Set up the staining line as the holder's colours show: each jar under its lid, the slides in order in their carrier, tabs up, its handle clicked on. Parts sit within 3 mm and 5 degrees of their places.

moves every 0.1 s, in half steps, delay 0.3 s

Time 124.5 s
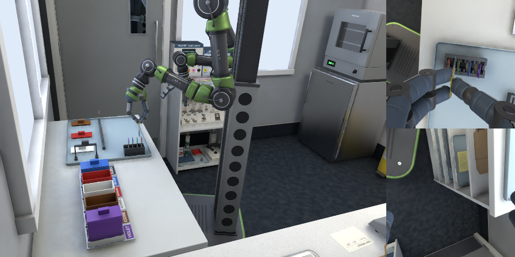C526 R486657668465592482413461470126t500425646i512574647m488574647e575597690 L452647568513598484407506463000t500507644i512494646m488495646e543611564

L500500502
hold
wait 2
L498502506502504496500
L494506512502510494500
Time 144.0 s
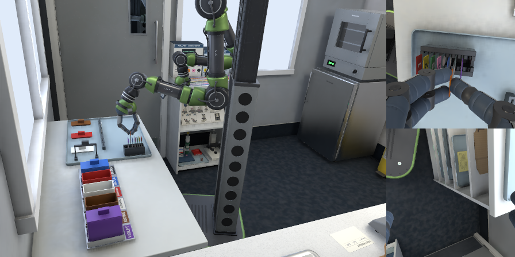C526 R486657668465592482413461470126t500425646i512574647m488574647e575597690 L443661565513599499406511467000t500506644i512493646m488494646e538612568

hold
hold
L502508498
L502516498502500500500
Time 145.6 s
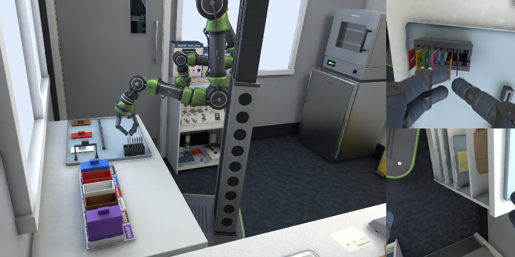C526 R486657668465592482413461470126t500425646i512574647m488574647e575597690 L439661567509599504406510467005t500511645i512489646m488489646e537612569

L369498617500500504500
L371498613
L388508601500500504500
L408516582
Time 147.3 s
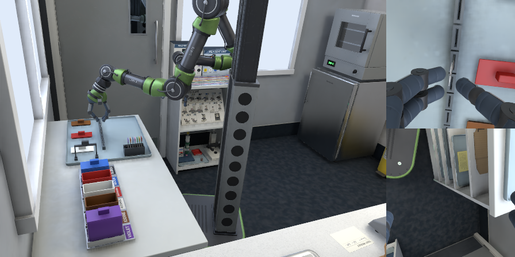C526 R486657668465592482413461470126t500425646i512574647m488574647e575597690 L399664602507600502406507467011t500515646i512486647m488486646e494609578

Lt500494500i500506500m500505500
L502502500i500506500m500505500
Lt500499500m500505500
Lt500494497i500505497m500504498
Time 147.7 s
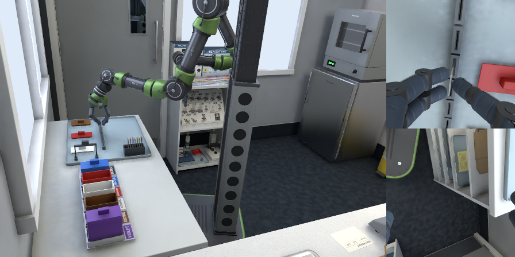C526 R486657668465592482413461470126t500425646i512574647m488574647e575597690 L399669602506600503406507466001t500509646i512491647m488490647e494609578

Lt500488493i500509495m500507496
Lt500483490i500512493m500510494
L502486500t500485492i500512494
L502462500i500513494m500511495
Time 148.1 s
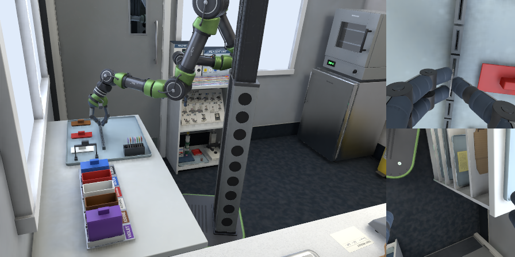C526 R486657668465592482413461470126t500425646i512574647m488574647e575597690 L399669602506600503406507466000t500508646i512494647m488493647e494609578

L504432496
L510402490498500500500
L527390475496500500500
L549396453492500498500
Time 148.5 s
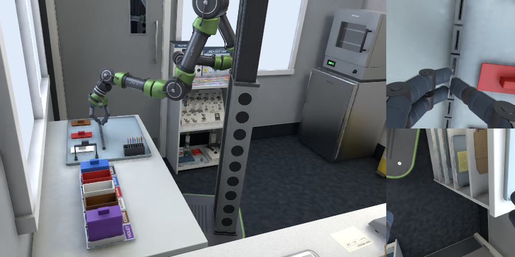C526 R486657668465592482413461470126t500425646i512574647m488574647e575597690 L399667602506600503406507466000t500506645i512494646m488493646e494609578

L572418430490498496500
L590446414488498494500
L598470404486498494500
L602486400484500494500
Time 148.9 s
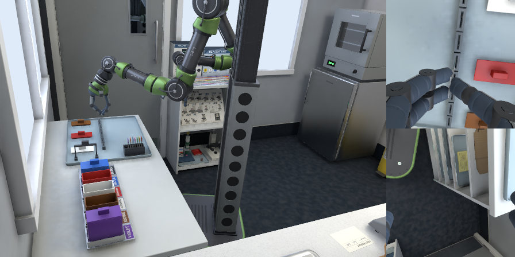C526 R486657668465592482413461470126t500425646i512574647m488574647e575597690 L402651599506600501406506466000t500506645i512494646m488493646e496609577

L602494400484500494500
L602498400484498494500
L596506406484498494500
L586516416486498496500
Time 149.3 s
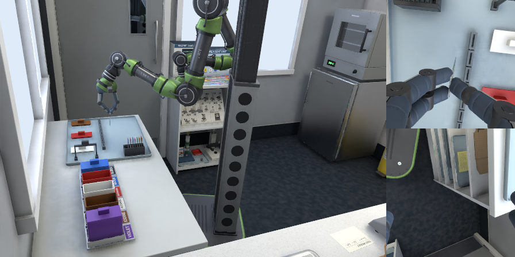C526 R486657668465592482413461470126t500425646i512574647m488574647e575597690 L417644584509599494407506465000t500506645i512494646m488493646e509612572

L565520438490500496500
L539516463
hold
hold
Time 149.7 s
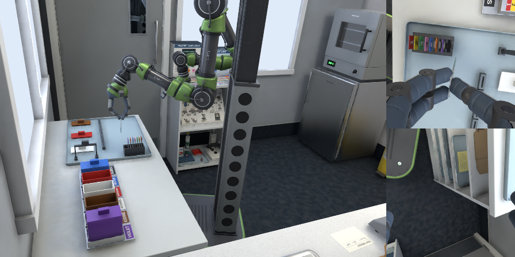C526 R486657668465592482413461470126t500425646i512574647m488574647e575597690 L433645568512598486407506464000t500506645i512494646m488493646e524613568

hold
hold
L500500504500496496500
L498504506502492492500
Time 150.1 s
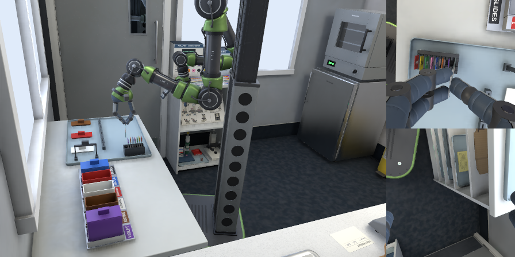C526 R486657668465592482413461470126t500425646i512574647m488574647e575597690 L438647564513598483407506464000t500506645i512494646m488493646e529613568

L498524506
L498546504
L500562502500498498500
L502564500
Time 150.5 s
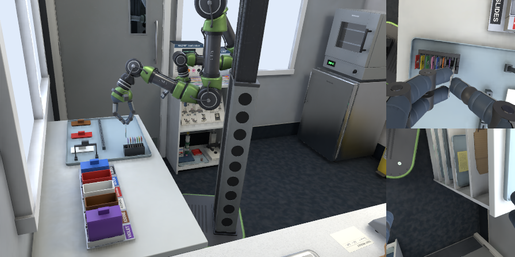C526 R486657668465592482413461470126t500425646i512574647m488574647e575597690 L438647564516597484408509462000t500506645i512494646m488493646e527613568

L502550500
L500532502
L498516506
L498508508502500500500
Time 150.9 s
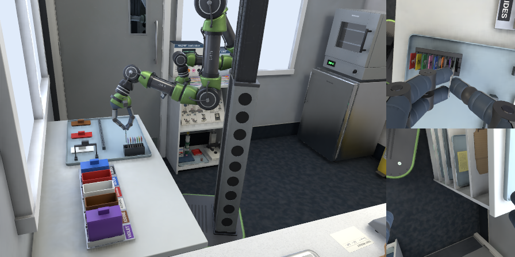C526 R486657668465592482413461470126t500425646i512574647m488574647e575597690 L437656565518597485409510460000t500506645i512494646m488493646e528613568

L502504498514500504500
L506504486526500509500
L509504476530500511500
L511506478528500511500
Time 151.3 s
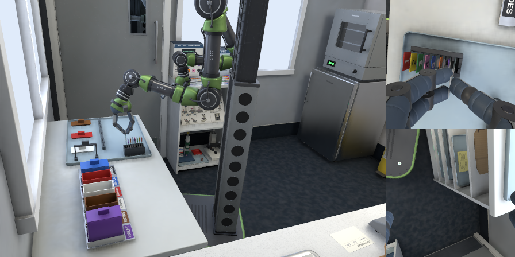C526 R486657668465592482413461470126t500425646i512574647m488574647e575597690 L437660565517597485409510460000t500506645i512494646m488493646e528613568

L506504484
hold
hold
hold
